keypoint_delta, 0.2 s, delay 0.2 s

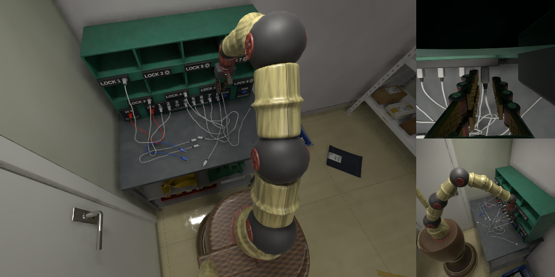R 71 724 730, -6 98 19, 96 0 26, 22. Base. Camera 1696, 0 87 50, 100 0 0

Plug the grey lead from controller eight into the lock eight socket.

R501494494496501499504501501 B500500500
